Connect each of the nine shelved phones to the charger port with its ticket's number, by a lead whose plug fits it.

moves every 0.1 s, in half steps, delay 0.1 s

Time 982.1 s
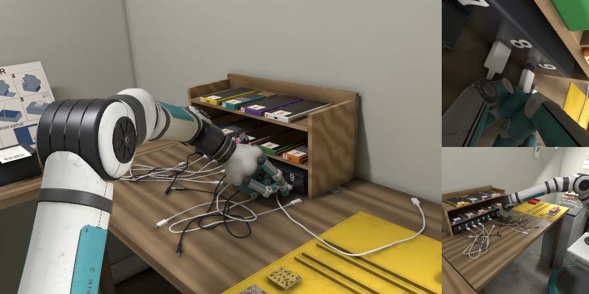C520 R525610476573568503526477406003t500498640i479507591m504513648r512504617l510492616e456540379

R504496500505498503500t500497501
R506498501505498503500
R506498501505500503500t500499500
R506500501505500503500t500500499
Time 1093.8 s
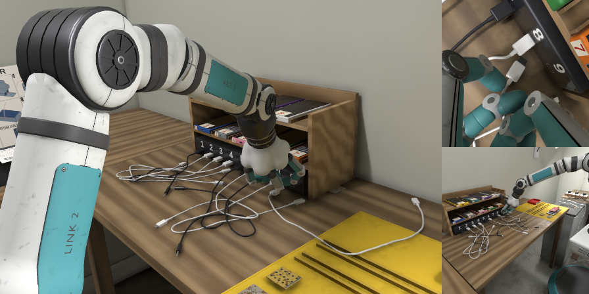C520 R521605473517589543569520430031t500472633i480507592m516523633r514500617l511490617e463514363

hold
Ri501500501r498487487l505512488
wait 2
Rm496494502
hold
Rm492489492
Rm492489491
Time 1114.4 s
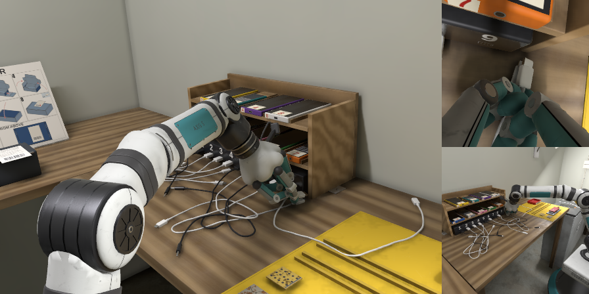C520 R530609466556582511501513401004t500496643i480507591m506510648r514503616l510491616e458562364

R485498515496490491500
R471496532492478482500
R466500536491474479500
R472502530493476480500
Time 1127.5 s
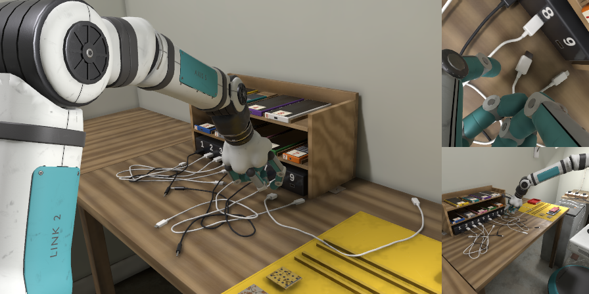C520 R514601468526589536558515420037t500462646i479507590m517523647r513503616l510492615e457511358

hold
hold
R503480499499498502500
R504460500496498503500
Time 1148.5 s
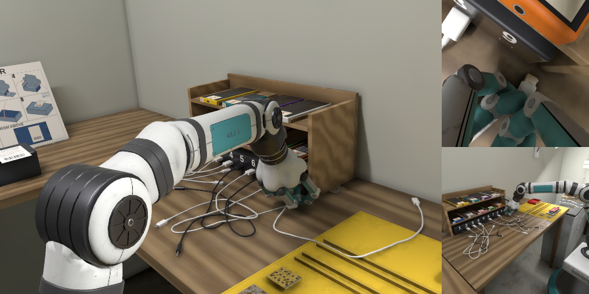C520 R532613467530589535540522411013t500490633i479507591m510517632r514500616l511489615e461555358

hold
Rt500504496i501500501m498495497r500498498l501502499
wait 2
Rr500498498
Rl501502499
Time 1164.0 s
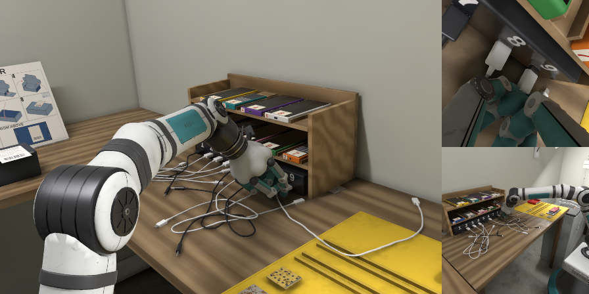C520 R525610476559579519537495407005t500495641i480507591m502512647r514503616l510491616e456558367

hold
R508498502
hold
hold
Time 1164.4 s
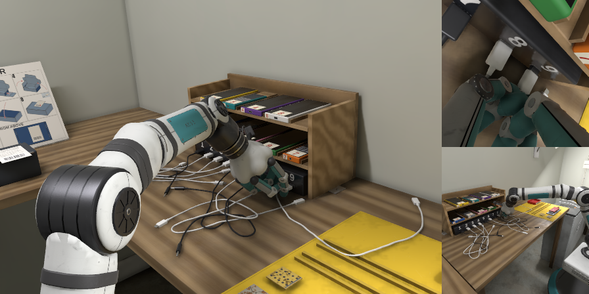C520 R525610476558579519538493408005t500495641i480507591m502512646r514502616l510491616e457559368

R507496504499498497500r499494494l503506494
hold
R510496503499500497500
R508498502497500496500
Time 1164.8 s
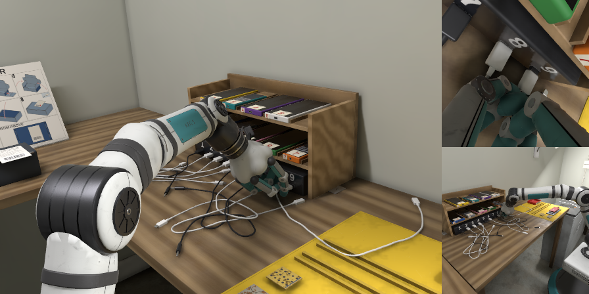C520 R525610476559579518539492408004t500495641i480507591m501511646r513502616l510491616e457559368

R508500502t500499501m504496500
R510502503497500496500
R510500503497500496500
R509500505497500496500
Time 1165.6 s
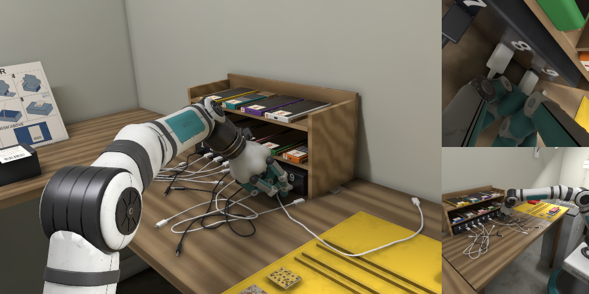C520 R525610477562577515538487409004t500496640i480507591m500512646r513502616l510491616e457560370

R510496503497500496500
R512498502
R511500504
hold
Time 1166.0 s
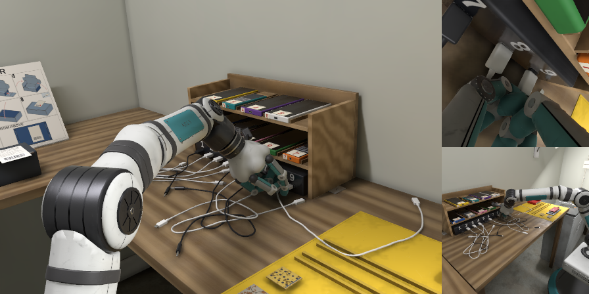C520 R526610477563576512537484409004t500496640i480507591m500512646r513503616l510491616e457560371

hold
hold
R511500504
hold
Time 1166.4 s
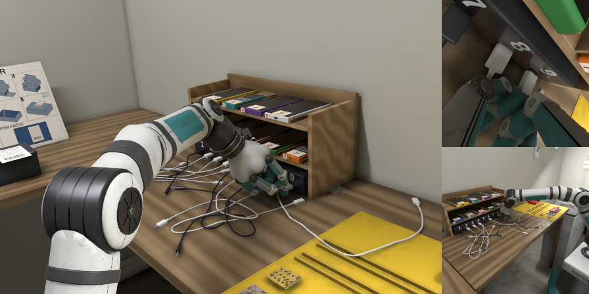C520 R526610477563576512537484409004t500496640i479507591m500512646r513503616l510491616e457560371

R513500505
hold
R515502506
hold
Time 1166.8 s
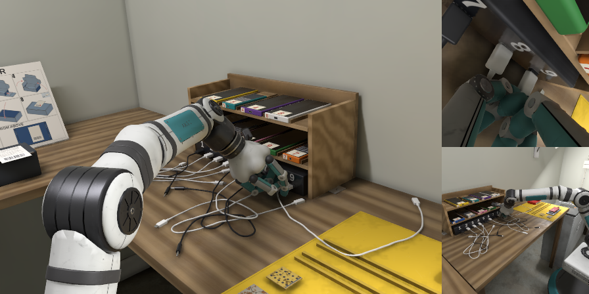C520 R526610477563576512537484409003t500496640i479507590m500512646r513503616l510491615e457561372

hold
R516500504
hold
hold
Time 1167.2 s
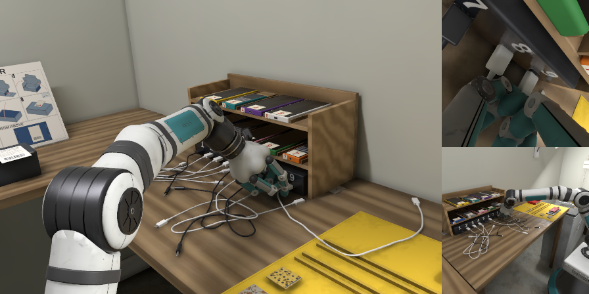C520 R526610477564576513537484409004t500496640i479507590m501512646r513503616l510491615e457561372

hold
hold
R508498502507500504500t500498501r498491492l504508492
R507498499515500511500
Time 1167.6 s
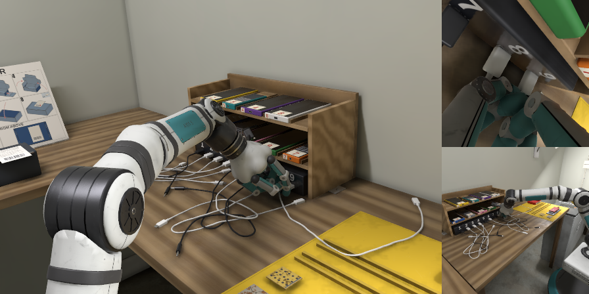C520 R527610477563577514538486408004t500496640i479507590m501512646r513503616l510491615e457560371

R505496498519500515500
R504496497519500515500t500499501
R502496497518500512500
R500494496518500512500
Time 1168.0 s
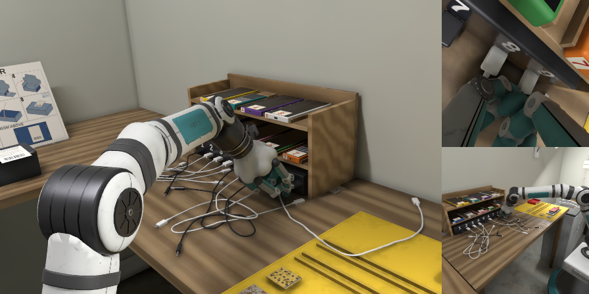C520 R526610477554580525538502408004t500495641i479507590m502511646r513502616l510491615e457558366

R498494495519498515500
R497494494517498514500
R498494495511500509500
hold
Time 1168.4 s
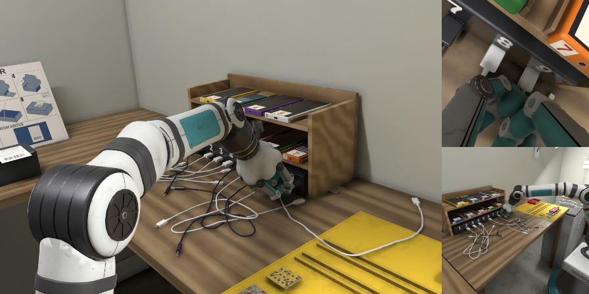C520 R526610476547582534538516409004t500494641i479507590m504511647r513502616l510491615e457556361

hold
Rt500493500m503504501
Rt500491502m504504500
Rt500491502m506502500
Rt500491501m507501500
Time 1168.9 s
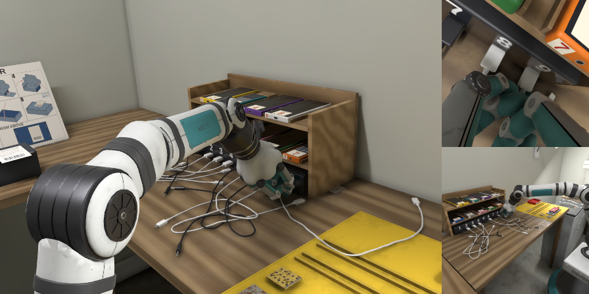C520 R526610476546582534538517409011t500487642i479507590m506513647r513502616l510491615e457556361

Rt500491501m508501500
Rt500491501m507501500
Rt500491501m506502500
Rt500491500m504504500
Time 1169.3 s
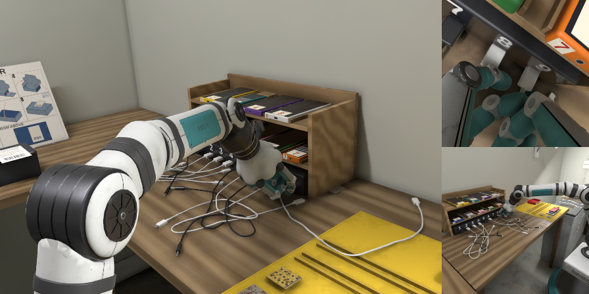C520 R526610476546582534538517409020t500478643i479507590m512515647r513502616l510491615e457556361

Rt500491500m501506500
Rt500491500m500507500
Rt500491499
Rt500491499m500502500
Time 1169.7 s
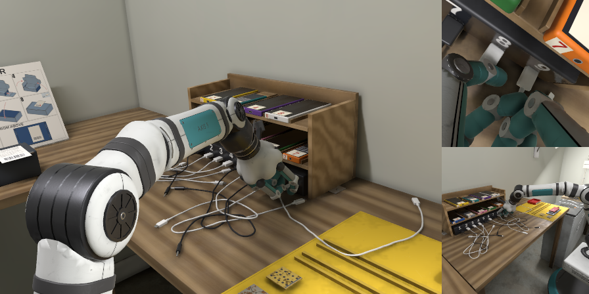C520 R526609476546582534538517409028t500472642i479507590m515520647r513502616l510491615e457556361

R498498499t500490501r497485484l506514484
R491488495497500501500t500492503
R485476489495500502500t500493506
R484470489492500502500t500498507
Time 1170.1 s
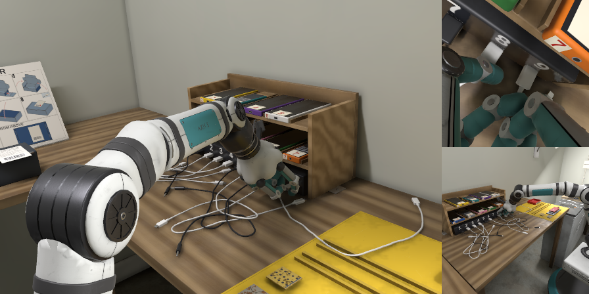C520 R525608476546582533538516409035t500463642i479507590m515522647r513502616l510491615e457555360

R486472488492500502500t500503504
R493482492m501499500
R497492496t500503500
hold
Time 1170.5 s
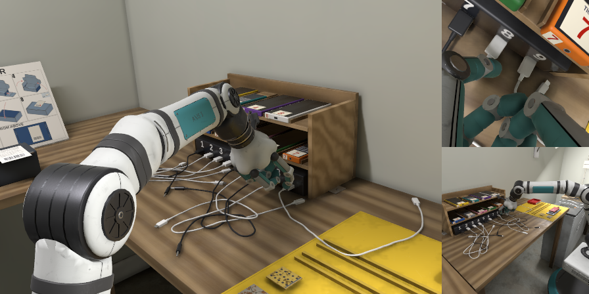C520 R523604474545584530538512408035t500464647i479507590m515522647r513502616l510491615e457555361

R499498497t500502500
Rt500501499
hold
Re501496503
R499500497t500501500e501484503
Re501474503
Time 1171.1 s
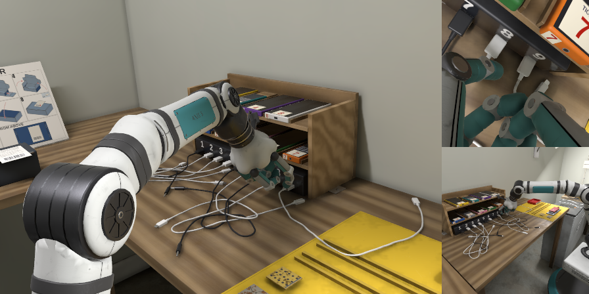C520 R523604474545584529538512408033t500466646i479507590m516521647r513502616l510491615e457555361

Re501468503
Re501464503
Rt500499500e503462504
Re502462505
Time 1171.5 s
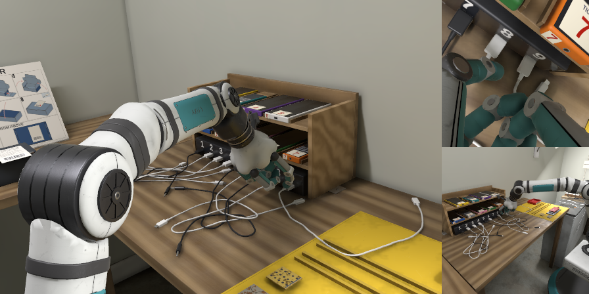C520 R523604474545584529538512408032t500467646i479507590m516521647r513502616l510491615e457548361

R499498497e502464505
Re502468505
Re502472505
R501496498e502478505
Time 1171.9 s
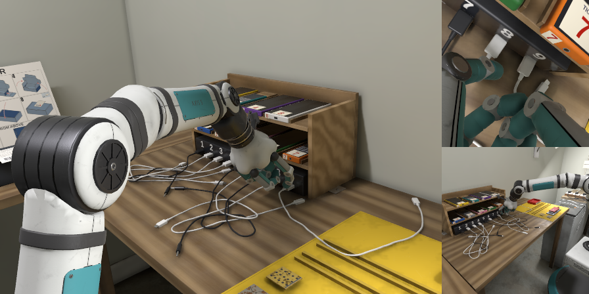C520 R523604474545584529537512408033t500466646i479507590m516521647r513502616l510491615e457540361

Re502484505
hold
hold
R496494495499500502500
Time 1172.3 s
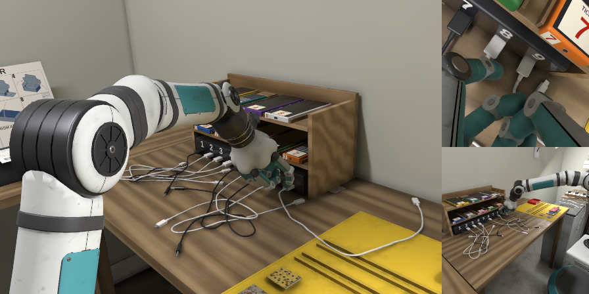C520 R523604474545584529538512408033t500466646i479507590m516521647r513502616l510491615e457536362

R484484487496502507500
R474474476492500510500
R478468465489496512500
R493468455488494514500
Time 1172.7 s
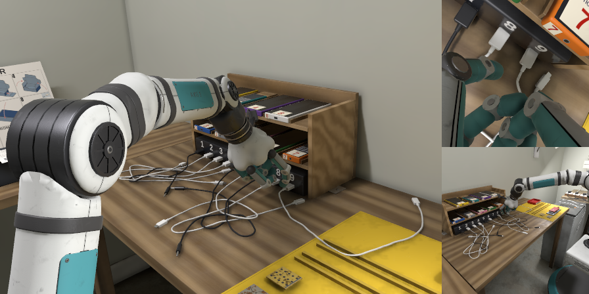C520 R520601471542587526537510408033t500466646i479507590m516521647r513502616l510491615e456536360

R530480450491488511500
R562492450496480507500
R578498450498476503500
R581498449497476501500
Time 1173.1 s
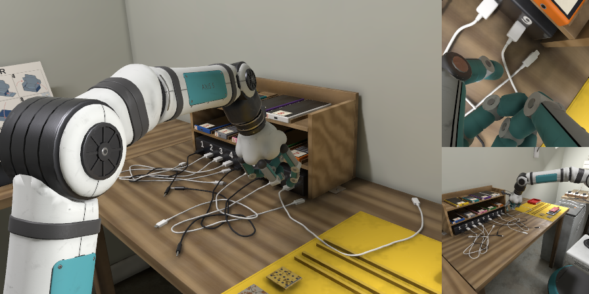C520 R525598461532592524545508411033t500466646i479507590m516521647r513502616l510491615e458535356

R578500450497478501500
R578500450497478501500
R580500451497476501500
R580498451497476501500
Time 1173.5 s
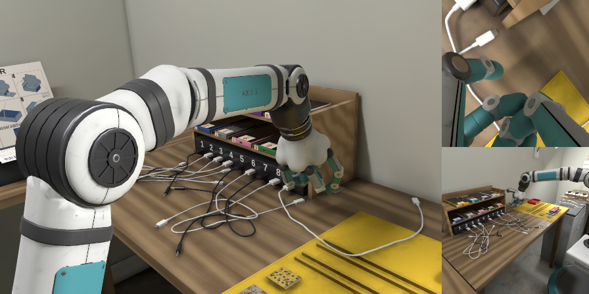C520 R545598450526592528562507422033t500466646i479507590m516521647r513502616l510491615e465535353

R578500450498478499500
R578498450498478499500
R578498450497476501500
R580500451497476501500
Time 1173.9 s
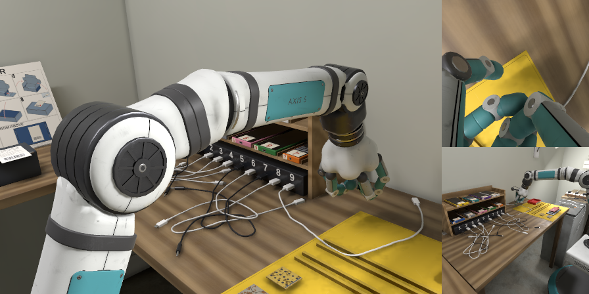C520 R561598440521593530573506432033t500466646i479507590m516521647r513502616l510491615e472537353

R580500451498478499500
R575500452498478499500
R561498461498482499500
R543498471500488500500
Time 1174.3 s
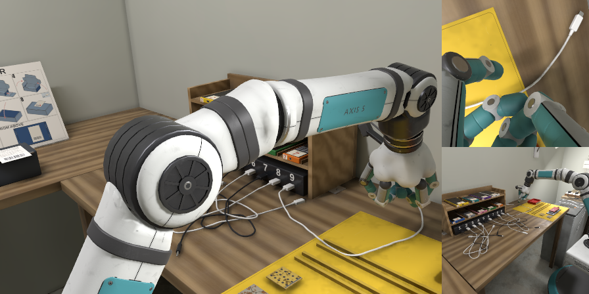C520 R578599430515594532584505446033t500466646i479507590m516521647r513502616l510491615e483543354

R522498485500494500500
hold
hold
hold
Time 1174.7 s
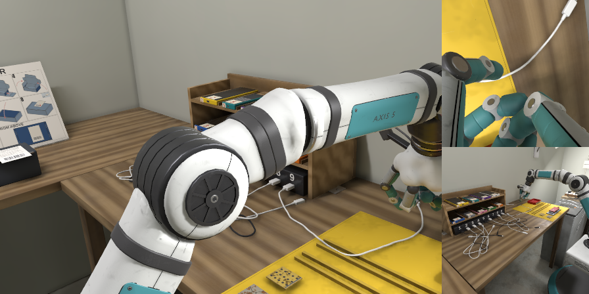C520 R584599427513594532587505451033t500466646i479507590m516521647r513502616l510491615e488546355

Rt500516502m494492501
R499498497t500514504
Rt500516501m494492500
Rt500513498m494491498
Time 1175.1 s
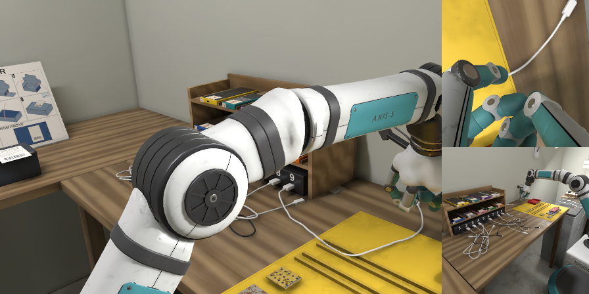C520 R584599427513594532587505451020t500479649i479507590m511516648r513502616l510492615e488546355

hold
Rt500506498m497496499
Rt500503499m498498500
hold
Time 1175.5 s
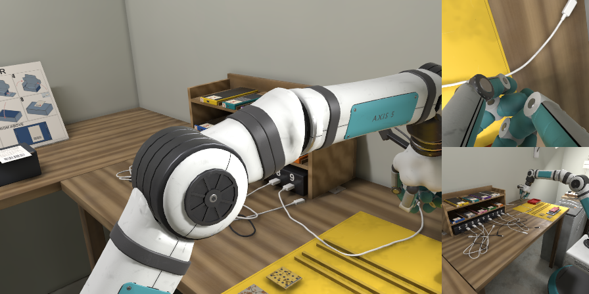C520 R584599427513594532587505451006t500491646i479507590m506509647r513502616l510492615e488546355

hold
R510506503500494500500
R521516507503488499500
R535528511504484500500
R542532512505480498500
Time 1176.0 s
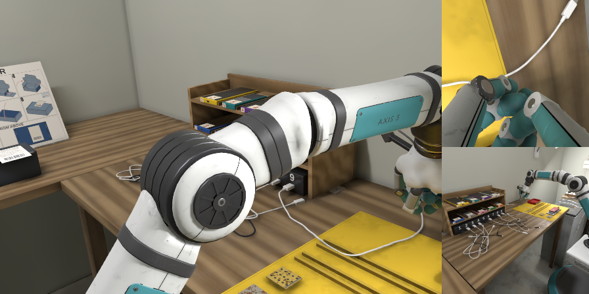C520 R586601428511594533589505455006t500491646i479507590m506508647r513502616l510492615e491548356

R535534511504482497500
R524528506503488499500
R512520502
R502516501500498500500
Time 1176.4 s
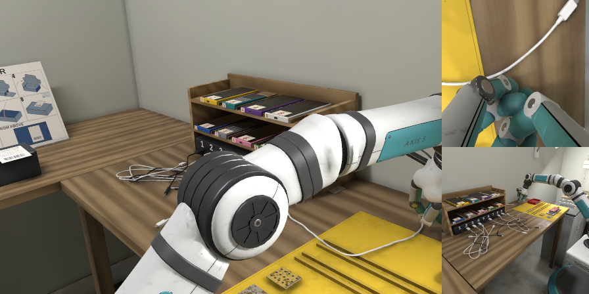C520 R594608431507593537594506467006t500491646i479507590m506508647r513502616l510492615e500556359

R491508509501498498500
R481504517501496498500
R472500530500494500500
R463498541500492500500
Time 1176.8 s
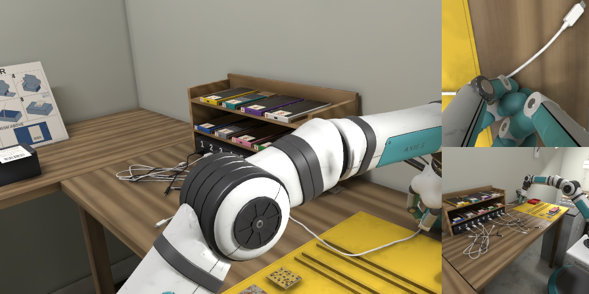C520 R592611433507593537595505469006t500491646i479507590m506508647r513502616l510492615e499556360

R458498547500490500500
R458496547500490500500
R458498547500490500500
R459498546502490501500
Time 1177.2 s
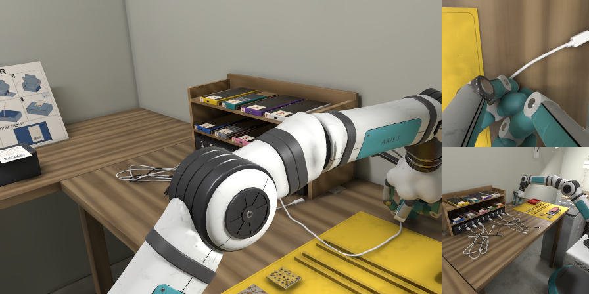C520 R584611443504593537597505476006t500491646i479507590m506508647r513502616l510492615e496555363

R459498546502492501500
R457498545500492500500
R453498540500498500500
R447498530500504500500
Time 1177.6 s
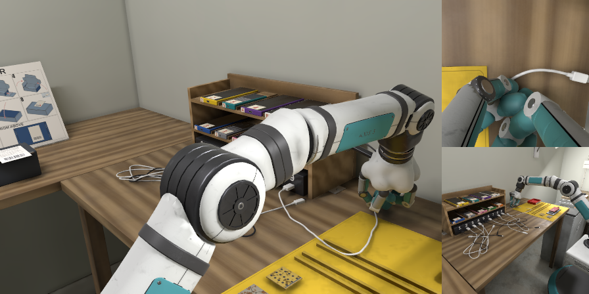C520 R574611454502593538598505482005t500491646i479507590m506508647r513502616l510492615e493555367

R440498517500510500500
R440498505502514501500
R440498489502514501500
R439498478500512500500
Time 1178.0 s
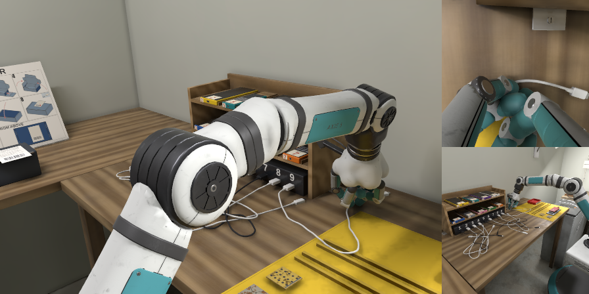C520 R562611458504593538597506476005t500492646i479507590m506508647r513502616l510492615e484548366

R439498473500514500500
R440498471500518500500
R439498473500520500500
R439498473500522500500
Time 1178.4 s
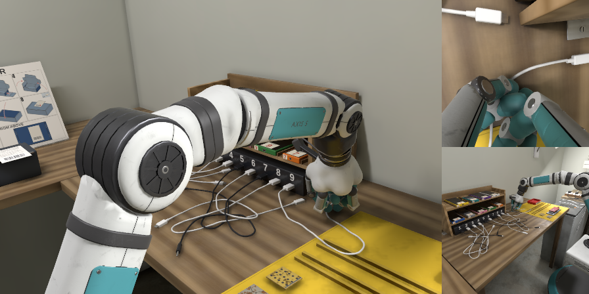C520 R547611453510592537593505462005t500492646i479507590m506508647r513502616l510492615e470537356

R439498473499524502500
R439498473499526502500
R439498473500524500500
R440498471500524500500
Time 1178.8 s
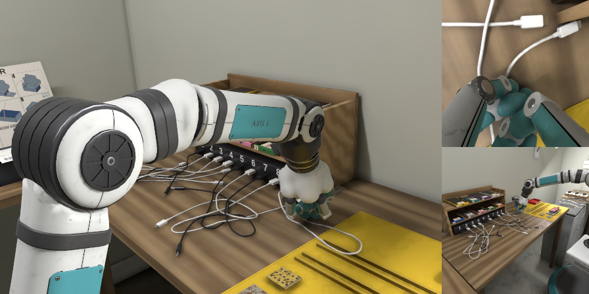C520 R534611447516592535584506446005t500492646i479507590m506508647r513502616l510492615e459532347

R443498471500524500500
R448496474499522502500
R468490484499516502500
R488482493500508500500
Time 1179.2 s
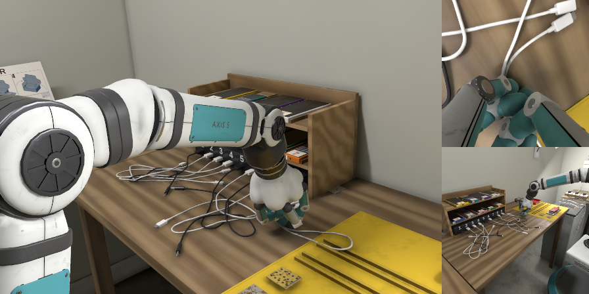C520 R523611442521592532574506433006t500491646i479507590m506508647r513502616l510492615e453530341

R499464497
R503448499
R504450500
R503460499
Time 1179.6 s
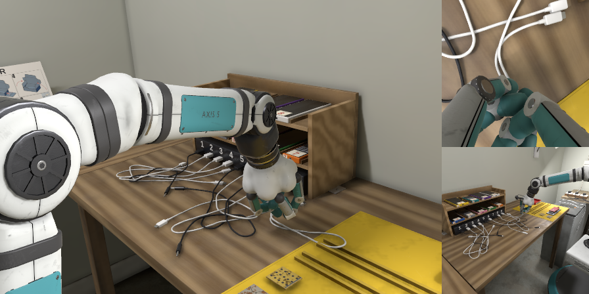C520 R522602441522592531572506431006t500491646i479507590m506508647r513502616l510492615e451530339

R501478498
hold
hold
hold
hold
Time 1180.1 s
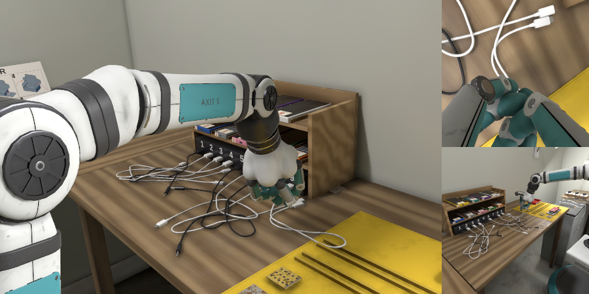C520 R523599441522592531572506431006t500491646i479507590m506508647r513502616l510492615e451530339

R500500512502506505500
R500502525506512510500
R502508538510516515500
R503508548513520518500
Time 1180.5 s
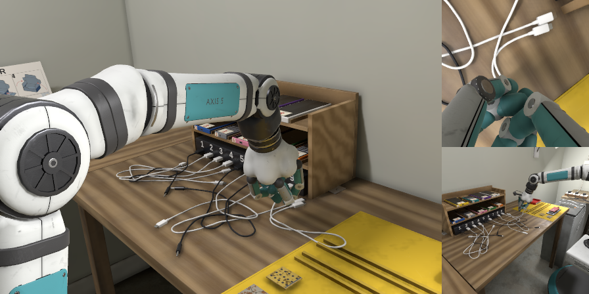C520 R523599446519593532567511427006t500491646i479507590m506508647r513502616l510492615e453531341

R505510553513524521500
R503510552514522519500
R501508539513518514500
R501504528510514510500
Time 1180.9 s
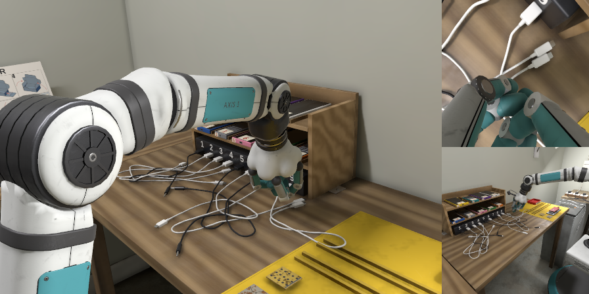C520 R523602458511591539550529418006t500491646i479507590m506508647r513502616l510492615e459533350

R499500513
hold
hold
hold
R501502498496504495500
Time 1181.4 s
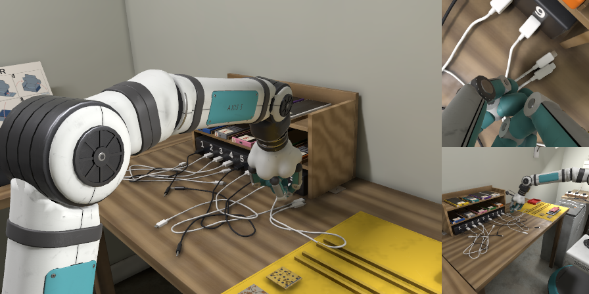C520 R523603460510591541547532418006t500491646i479507590m506508647r513502616l510492615e459534351

R503504499490506490500
R503508502484508484500
R506510501479512479500
R508510502479512477500
